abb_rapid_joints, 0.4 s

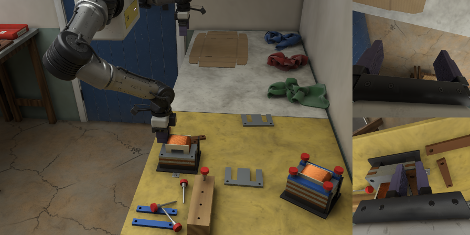R joints 66 89 -109 124 62 -56 46, 278 -447 69, 0 0 -100, 3 100 0, 19. L joints -19 62 7 144 63 -103 44, 262 364 179, 0 0 -100, 0 -100 0, 94. Torso joints 406. Base. Camera 488 -1437 793, -13 83 -54, 99 13 -4
T_ROB_R: MoveAbsJ [65.8,88.5,-109.0,123.6,61.9,-55.6,46.0], vmax, fine, tool0;
T_ROB_R: g_MoveTo 19.4;
T_ROB_L: MoveAbsJ [-19.0,62.1,7.2,143.8,63.4,-103.2,44.2], vmax, fine, tool0;
T_ROB_L: g_MoveTo 94.0;
Set_torso [405.8];
Set_base [0.0,0.0,0.0];

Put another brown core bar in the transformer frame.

T_ROB_R: MoveAbsJ [65.8,88.5,-108.8,123.2,62.4,-55.5,45.4], vmax, fine, tool0;
T_ROB_R: g_MoveTo 34.4;
T_ROB_L: MoveAbsJ [-18.9,62.1,7.2,143.7,63.4,-103.2,44.2], vmax, fine, tool0;
